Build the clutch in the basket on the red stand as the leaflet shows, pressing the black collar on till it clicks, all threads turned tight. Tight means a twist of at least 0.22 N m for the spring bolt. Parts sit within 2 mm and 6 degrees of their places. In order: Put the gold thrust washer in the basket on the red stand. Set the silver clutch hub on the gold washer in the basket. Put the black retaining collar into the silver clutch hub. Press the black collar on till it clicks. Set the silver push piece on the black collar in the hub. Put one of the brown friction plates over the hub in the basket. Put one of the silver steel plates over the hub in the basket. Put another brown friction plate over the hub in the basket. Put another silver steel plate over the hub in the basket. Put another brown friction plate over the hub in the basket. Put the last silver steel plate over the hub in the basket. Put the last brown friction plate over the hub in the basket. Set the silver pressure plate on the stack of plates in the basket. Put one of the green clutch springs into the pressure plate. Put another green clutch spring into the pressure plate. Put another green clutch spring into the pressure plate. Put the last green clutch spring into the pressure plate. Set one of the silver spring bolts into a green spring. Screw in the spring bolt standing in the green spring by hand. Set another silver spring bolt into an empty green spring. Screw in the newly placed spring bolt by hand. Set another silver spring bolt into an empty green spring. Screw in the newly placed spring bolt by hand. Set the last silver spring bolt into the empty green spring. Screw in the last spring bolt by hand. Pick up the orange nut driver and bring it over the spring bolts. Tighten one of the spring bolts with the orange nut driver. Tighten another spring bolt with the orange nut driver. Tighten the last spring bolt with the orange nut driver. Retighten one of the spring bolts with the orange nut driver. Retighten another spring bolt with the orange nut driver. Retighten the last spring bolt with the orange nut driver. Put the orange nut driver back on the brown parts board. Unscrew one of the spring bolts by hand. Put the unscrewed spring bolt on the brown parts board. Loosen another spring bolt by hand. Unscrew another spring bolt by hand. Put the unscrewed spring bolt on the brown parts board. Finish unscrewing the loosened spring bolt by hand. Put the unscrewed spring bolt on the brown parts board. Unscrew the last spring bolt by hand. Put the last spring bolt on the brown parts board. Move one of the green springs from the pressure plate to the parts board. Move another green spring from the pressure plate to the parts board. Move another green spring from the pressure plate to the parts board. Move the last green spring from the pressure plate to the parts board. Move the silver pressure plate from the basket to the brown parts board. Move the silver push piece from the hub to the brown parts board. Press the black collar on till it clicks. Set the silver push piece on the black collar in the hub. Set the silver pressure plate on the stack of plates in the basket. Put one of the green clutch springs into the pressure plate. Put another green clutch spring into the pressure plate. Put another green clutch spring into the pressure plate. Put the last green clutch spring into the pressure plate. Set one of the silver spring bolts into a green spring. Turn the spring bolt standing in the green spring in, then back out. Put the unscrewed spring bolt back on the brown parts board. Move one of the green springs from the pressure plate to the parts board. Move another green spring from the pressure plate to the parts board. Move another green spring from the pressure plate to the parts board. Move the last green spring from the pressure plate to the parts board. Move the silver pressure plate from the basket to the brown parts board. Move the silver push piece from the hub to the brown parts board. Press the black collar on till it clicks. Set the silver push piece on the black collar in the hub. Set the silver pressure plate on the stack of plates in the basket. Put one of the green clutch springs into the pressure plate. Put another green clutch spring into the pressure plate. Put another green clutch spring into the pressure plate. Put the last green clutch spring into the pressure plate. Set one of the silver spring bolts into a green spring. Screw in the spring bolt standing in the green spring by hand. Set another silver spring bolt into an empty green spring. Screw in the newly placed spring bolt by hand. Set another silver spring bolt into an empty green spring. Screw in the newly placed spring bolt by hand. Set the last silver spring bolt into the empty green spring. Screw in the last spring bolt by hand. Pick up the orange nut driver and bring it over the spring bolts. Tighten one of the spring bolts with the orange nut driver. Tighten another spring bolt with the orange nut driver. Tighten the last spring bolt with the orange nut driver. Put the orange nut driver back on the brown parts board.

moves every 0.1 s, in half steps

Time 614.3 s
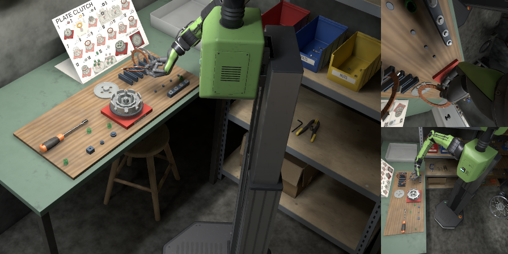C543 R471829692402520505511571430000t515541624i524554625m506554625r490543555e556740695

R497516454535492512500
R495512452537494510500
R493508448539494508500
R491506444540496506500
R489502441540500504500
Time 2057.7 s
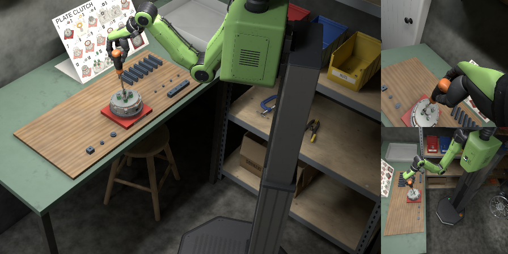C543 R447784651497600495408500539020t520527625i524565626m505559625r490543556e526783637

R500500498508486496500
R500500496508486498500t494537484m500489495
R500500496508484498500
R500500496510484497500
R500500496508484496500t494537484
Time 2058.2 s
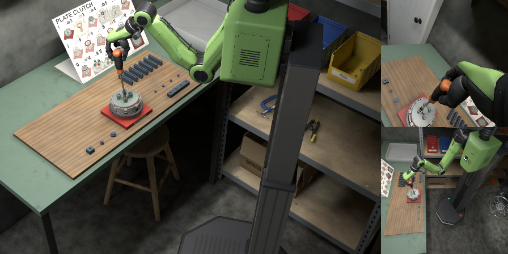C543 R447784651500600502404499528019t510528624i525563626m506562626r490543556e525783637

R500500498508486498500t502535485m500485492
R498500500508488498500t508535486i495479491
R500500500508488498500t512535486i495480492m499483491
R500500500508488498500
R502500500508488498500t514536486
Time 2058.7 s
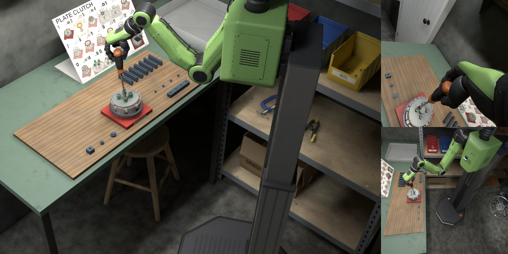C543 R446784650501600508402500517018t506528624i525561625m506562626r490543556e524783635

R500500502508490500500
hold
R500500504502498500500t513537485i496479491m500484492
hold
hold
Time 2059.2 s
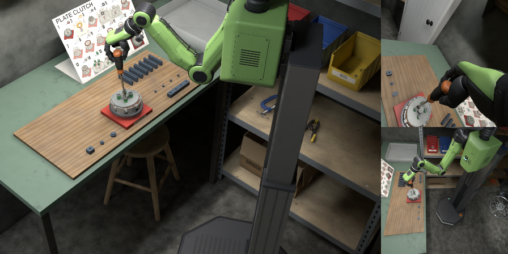C543 R446784650501599510401500514019t511527624i527562625m506560625r490543556e524783635

hold
Rt511532488i493480492m499489495
Rt511529490i493482493m499491496
R502502502504496500500t511526491i494483493m500492496
R502502502504494500500t510525492i495483494m500493497
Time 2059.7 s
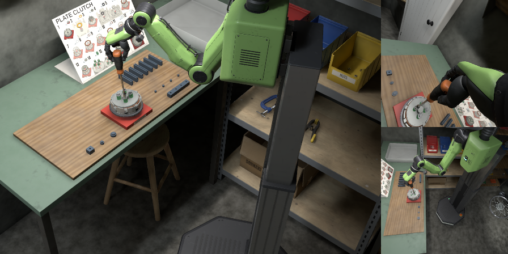C543 R447784650501599511401500512020t516527625i526564626m506560625r490543556e524783635

R502502502506492500500t507523493i496483494m500494497
R500502502508488500500t505522493m500495497
R500502500510486497500t503521494i496483494m500496498
R500502500508488498500t502520494
R500502500508490500500i497483495
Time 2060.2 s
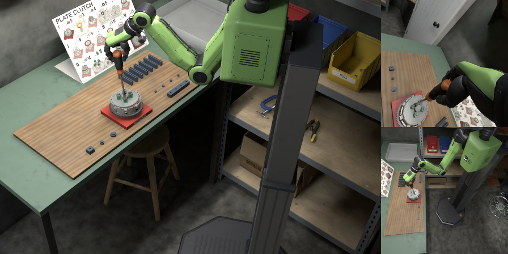C543 R447784650501598518400500503021t518527625i524565626m506559625r490543556e524783634

R500502502506492500500t501520495i497484495
R502502502502498500500t501519495m501497498
R500502502498504500500t500519495i497483494
R500502504496508500500
R500500504496508500500
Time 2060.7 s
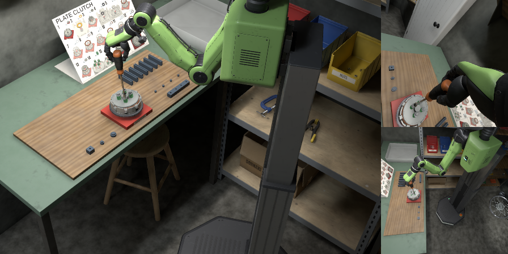C543 R447784650501599517400500504021t517527625i524565626m506560625r490543556e524783634

R500498502
R500494502
R498488502
R498486502
R500486500
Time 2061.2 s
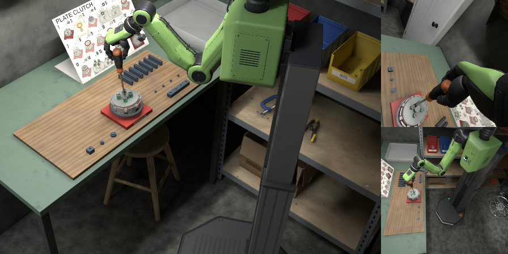C543 R446782650501599516400500505021t516526625i525565626m506560625r490543556e523782635

R502490500
hold
hold
R500498500
hold
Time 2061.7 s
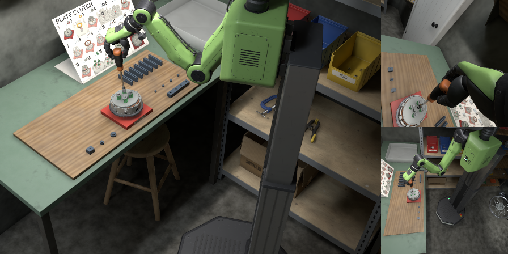C543 R447781650501599517400500505021t516526625i525564626m506560624r490543556e522782635

hold
hold
R500486500t501519495m500497500
R500474500
R500466500500502500500
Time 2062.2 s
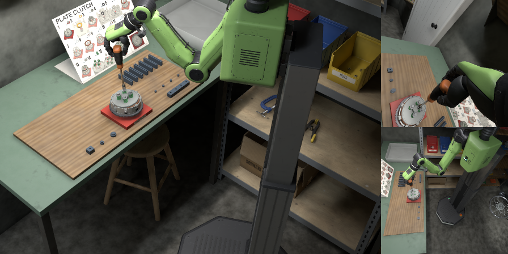C543 R447777650501599517400500505021t515526625i525564626m506560625r490543556e520781635

R500470500
R500480498
hold
hold
hold
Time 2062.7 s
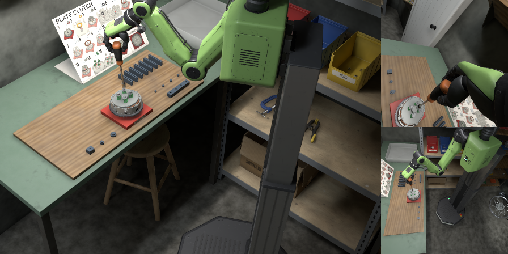C543 R447774650501599516400500505021t515526625i525564626m506560626r490543556e518780636

R500500500
hold
R500500500500500500500 B500500506
B500500515
B500500528
B500500539
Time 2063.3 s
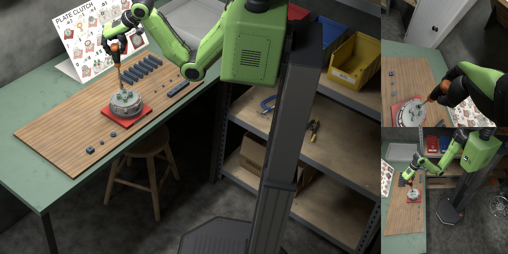C543 R444774646500599516400500502021t515526625i525564626m506560626r490543556e516780634

R498498496 B500500550
B500500558
B500500566
B500500572
B500500578
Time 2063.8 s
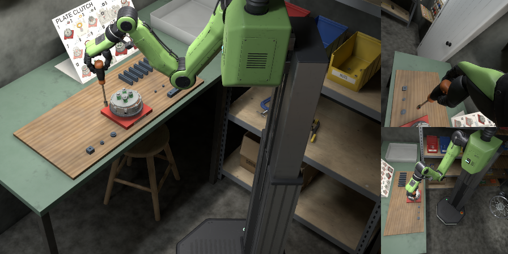C543 R432774618497599516402500480021t515526625i525564626m506560626r490543556e505780621

R500500498 B500500581
B500500584
B500500584
B500500583
Rt503519495i497484495m500497498 B500500578
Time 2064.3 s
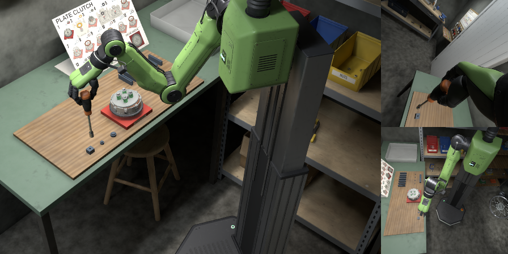C543 R427774576492599514412500452021t515526625i525564626m506560626r490543556e495780601

B500500573
R502498500 B500500567
B500500561
B500500552
B500500541
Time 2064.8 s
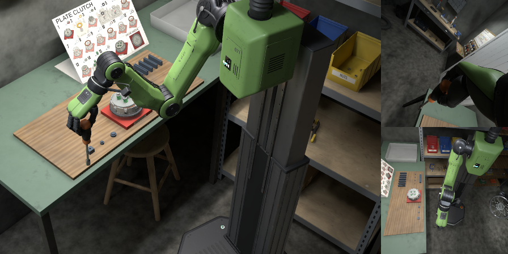C543 R431774544489599512425500433021t515526625i525564626m506560625r490543556e492780584

B500500530
R500500502 B500500518
R500500504
hold
R500498502
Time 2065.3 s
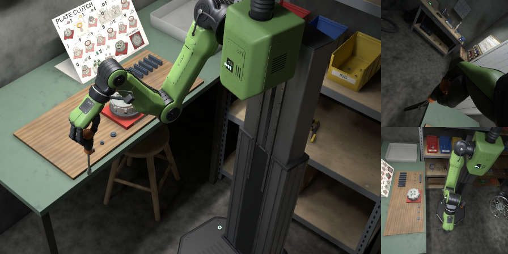C543 R433774536488599512429500429021t515526625i525564626m506560625r490543556e492780580

hold
hold
hold
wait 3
Rt504519495
hold
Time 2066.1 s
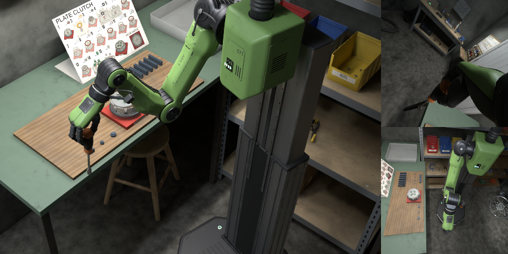C543 R433774536488599512429500429021t515526625i525564626m506560625r490543556e492780580

R502498498
hold
hold
hold
R495502510502504500500
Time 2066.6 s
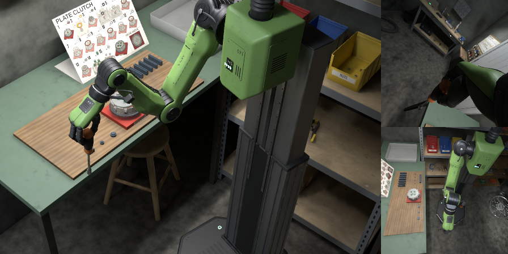C543 R434774536489599511429500429021t516526625i525564626m506560625r490543556e492780579

R485506525504510500500
R475510546506520498500
R466514564508526498500m500498500
R458516580510532497500
R455518587512534497500
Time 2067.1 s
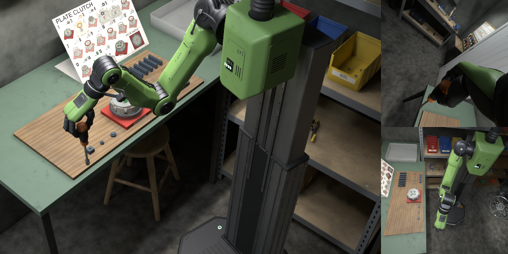C543 R427777549493598519418505443021t516526625i525564626m506560625r490543556e486779590

R453516589514536497500
R455516589514536497500
R457516591512536499500
R459516590512536499500
R459516592512536499500
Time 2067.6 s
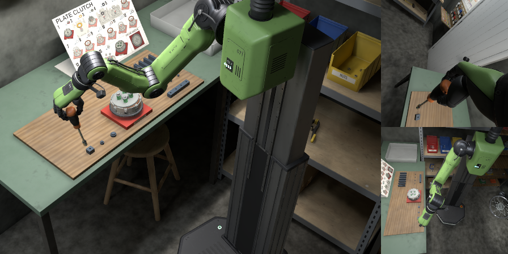C543 R416781572503596529404511473021t516526625i525564626m506560625r490543556e479775607

R461516592514536499500
R461516592514534499500
R463514592512536499500
R465514594512536499500
R467512596512536499500
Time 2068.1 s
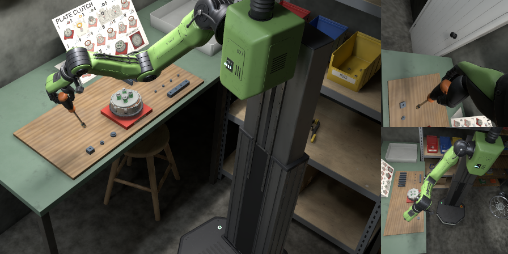C543 R407786596515592536401514506021t516526625i525564626m506560625r490543556e474769620

R467512598512536499500
R469512598512534499500
R473512594510532499500t502520495
R479510585510530501500
R486506565506522502500
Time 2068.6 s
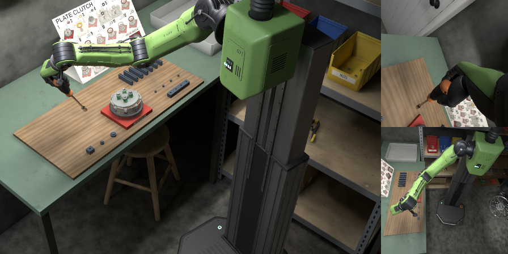C543 R399789620527588538408513536021t515527625i525564626m506561626r490543556e470762629

R492502542504514502500
R497500520502508500500
hold
hold
hold
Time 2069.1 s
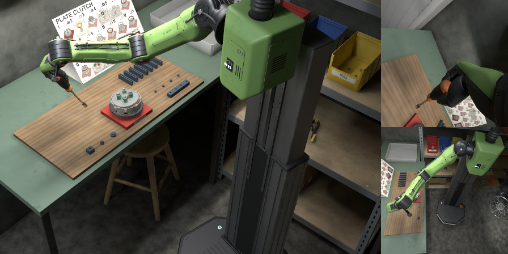C543 R398790625530588537411512543021t515527625i525564626m506561626r490543556e469760631

R502504502
R502516502e500516502
R502532500e500534502
R500548498e502546500
R498552498e502546500
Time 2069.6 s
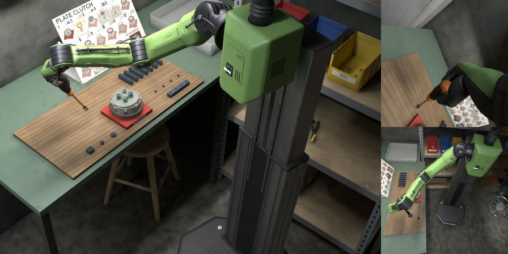C543 R398796625530588538411512543021t515527625i525564626m506561626r490543556e469766631

R500548500e502544500
R502542500e500544502
R502534500e498542502
R500524500e496534502
hold
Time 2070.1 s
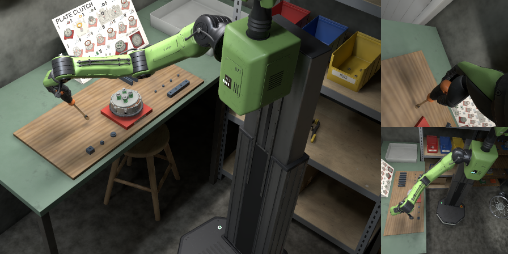C543 R398807625530588538411512543021t515527625i525564626m506561626r490543556e469777631

hold
hold
hold
hold
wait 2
Rt503519494m500497498
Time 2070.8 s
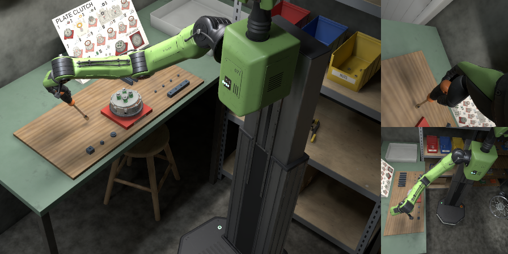C543 R398807625530588538411512543021t515527625i525564626m506561626r490543556e469777631

hold
hold
R502508500502496500500t503518495i497485495
R504518498502492500500t503517495i497486495
R506526498502490498500i497486496
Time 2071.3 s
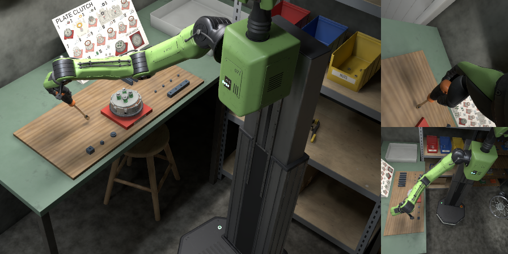C543 R398809625529587539409512541021t516527625i525565626m506561625r490543556e470778632

R504528496500490498500t503516496i497487496m501498500
R493528488496498500500
R483524479488508503500
R476520473486514505500t502515496m500498499
R476522471484516507500
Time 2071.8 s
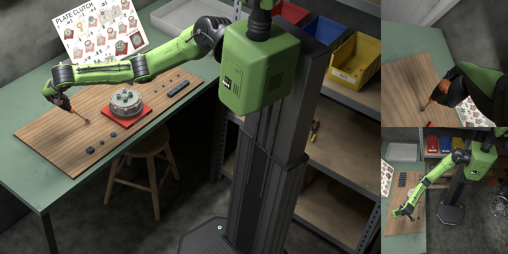C543 R396815622529590533410514541021t516526625i524565626m507561625r490543556e470780628

R479524475484516509500
R479526477485516511500
R481528479487514513500t501513497i498487496m500499500
R481528479487514513500t501512497i498488496
R483530479487514515500i498488497
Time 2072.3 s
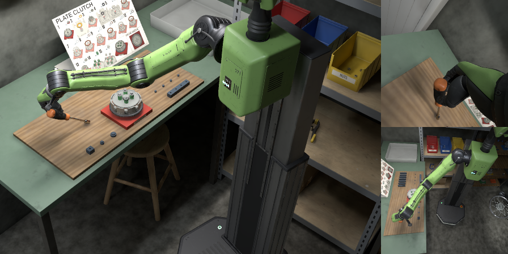C543 R391822615524595518415512552022t516526625i524565626m506561625r490543556e468780622

R483530481487514517500t501513497
R487530483487512517500t501512497
R487528483487510519500i499489497m500499500
R489530485487508519500
R491530488487508519500
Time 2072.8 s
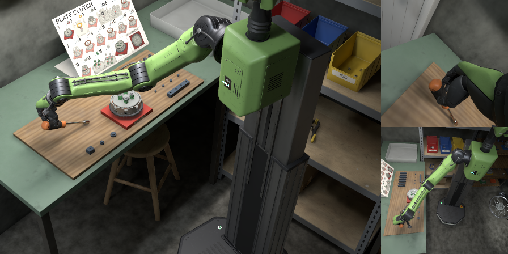C543 R386830611511599505420506559021t515526625i524564626m506561625r490543556e471783621

R493530490487506519500
R494528492487504521500
R496526492487504521500
R496526492487504519500
R493538490485502517500
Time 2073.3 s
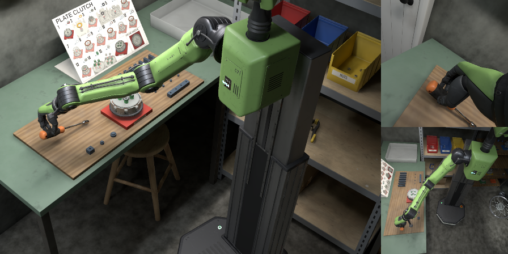C543 R384837608494600494422499563021t515526625i524563626m506561625r490543556e476787624

R491552488485500515500
R493558490485500513500
R496556492487500511500t500506499i500498500m500496499
R498542496490500507500t499503499m500496498
R500500500500500500500t499493502i501500501m500501500r500497510
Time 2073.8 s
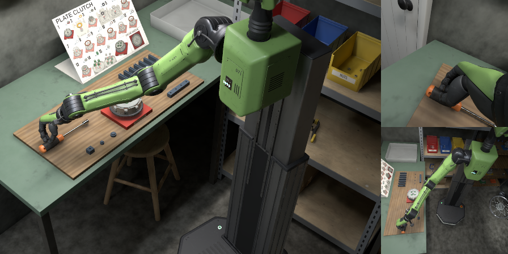C543 R382847605483597482422499563006t517536622i523555624m506560624r490543556e478789623

R500500502504500496500i501498501m500502501
Ri500497501
Ri500496501
Rt500505500i500501500m500499500
Rt500508498i499499498m500497499r500501498
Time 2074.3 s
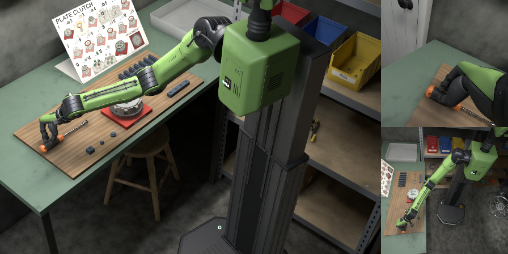C543 R382847606485597483422499563012t515530624i524553627m506561625r490540566e478789623

Rr500500497
R498502500t500507499i499496498m500495499
Rr500500497
Rt501505499
Rt501506499r500501498
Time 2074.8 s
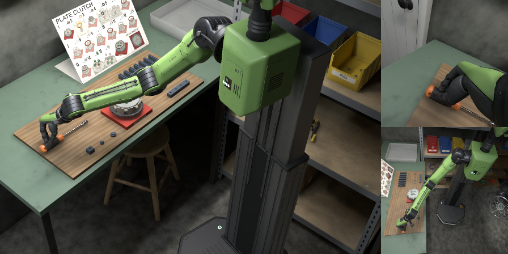C543 R382847606485597483422499563004t515535624i523551625m507558625r490540562e478789623

Rm499496499
Rt500505499
Rt500502499i500499499m500499499
Rt500499500i500501500m501501500
Rt500498500i500503501m501502500
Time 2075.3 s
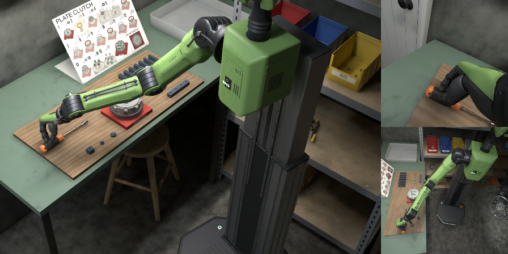C543 R382847606485597483422499563005t515535624i523552625m507558625r490541561e478789623

Rt500497500i500504500m500504500
Rt500496500i500505500m500505500
Rt500489500i501516500m500510500r500499502
Rt500478500i500524500m500516501r500499504
Rt500482500i500519500
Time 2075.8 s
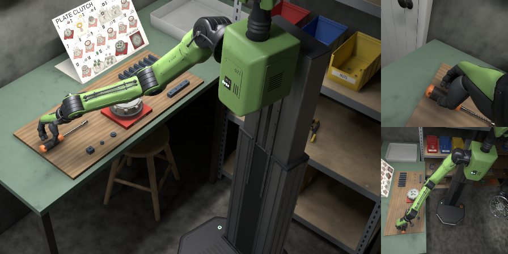C543 R382847606485597483422499563038t515519624i523572625m507573625r490540564e478789623

Rt500492500r500500503
hold
Rt500502500
hold
Rt500501500
hold
R500490500502500498500
R500476498506500496500
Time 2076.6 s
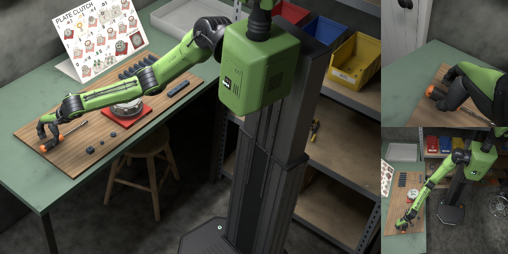C543 R382847606486598484422499563046t515516624i523577625m507577626r490540566e478789623

R500460496508500494500
R500450496512500491500
R500450498511500489500
R500460498510500491500
R500476498
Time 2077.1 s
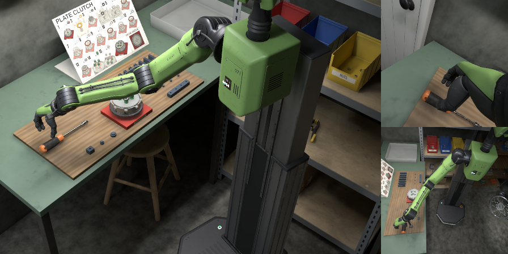C543 R382836605493599491422500563046t515516624i523577625m507577626r490540566e475786623

R500490500502500498500
hold
hold
hold
R506490496502500498500
R514476493504500498500
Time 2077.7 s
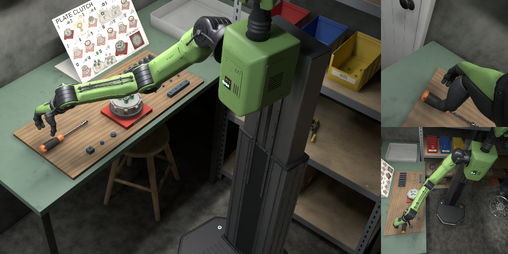C543 R383834605494600493422500563046t515516624i523577625m507577626r490540566e474786622

R526456493508498496500
R535442490510498493500
R545430489512498493500
R553430489512498491500
R558434491512496491500
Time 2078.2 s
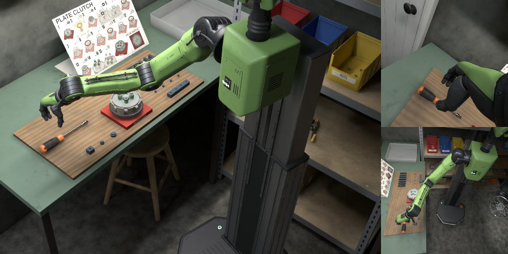C543 R392819603499600501421499561046t515516624i523577625m507577626r490540566e476786626

R554442493510496491500
R542458496508498494500
R528474498506500496500
R514488499
hold
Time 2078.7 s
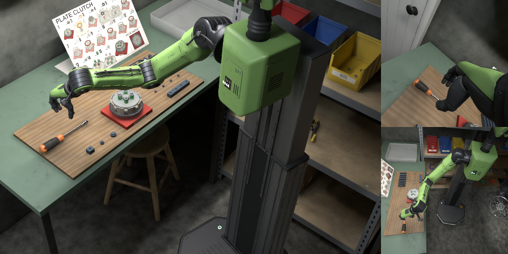C543 R402809603503600506420498560046t515516624i523577625m507577626r490540566e476786629

R500500498500500498500
R500500498
hold
Rt500497501i500504501m499496498
Rt499489502i497514502m498482488
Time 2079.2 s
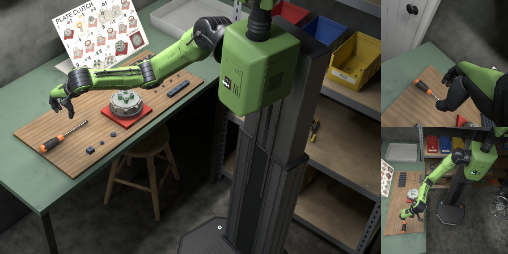C543 R402809603504600506420499560047t515515624i523578626m507576625r490540566e476786628

Rt500479500i495522500m499469469
Rt500477498i494522497m500472460
Rt500483497i494514496m501486466
Rt500491498m501499482
Rm500500491
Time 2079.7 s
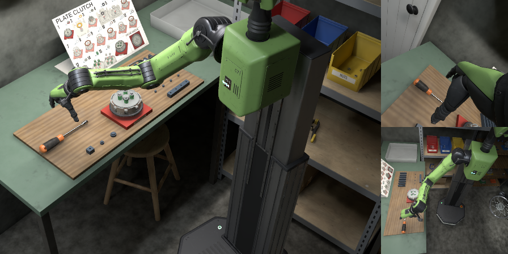C543 R402809603503600506420499560071t515489623i515605624m506544579r490540566e476786628

Rm500500495
Rm500499497
hold
R500492500e500494500
R500478500e500480500
